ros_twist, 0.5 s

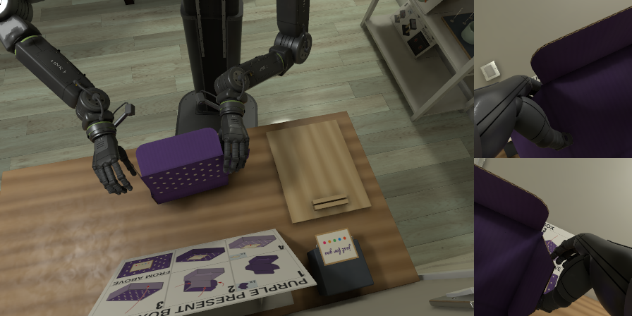R 601 -152 970, 54 45 -71, 77 9 63, 59, tips 10 1 104, 17 73 106, 3 73 105, -11 73 102, -23 75 92. L 549 69 971, 68 -16 -71, -72 -27 -63, 55, tips 13 -6 104, 17 -74 105, 3 -73 105, -11 -73 102, -23 -75 92. Base. Camera 839 91 1636, -41 1 -91, -2 100 2

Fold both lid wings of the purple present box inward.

right_twist: {linear: {x: -0.001, y: 0.012, z: 0.000}, angular: {x: 0.00, y: 0.01, z: 0.05}}
right_gripper: {position: 0.054}
right_thumb: {thumb_x: 0.006, thumb_y: 0.009, thumb_z: 0.000}
right_index: {index_x: 0.000, index_y: 0.000, index_z: 0.000}
right_middle: {middle_x: 0.000, middle_y: 0.000, middle_z: 0.000}
right_ring: {ring_x: 0.000, ring_y: 0.000, ring_z: 0.000}
right_little: {little_x: 0.000, little_y: 0.000, little_z: 0.000}
left_twist: {linear: {x: 0.004, y: -0.010, z: 0.000}, angular: {x: -0.01, y: 0.03, z: -0.05}}
left_gripper: {position: 0.055}
left_thumb: {thumb_x: 0.000, thumb_y: 0.000, thumb_z: 0.000}
left_index: {index_x: 0.001, index_y: 0.001, index_z: 0.002}
left_middle: {middle_x: 0.000, middle_y: 0.000, middle_z: 0.000}
left_ring: {ring_x: 0.000, ring_y: 0.000, ring_z: 0.000}
left_little: {little_x: 0.000, little_y: 0.000, little_z: 0.000}
cmd_vel: {linear: {x: 0.000, y: 0.000}, angular: {z: 0.000}}
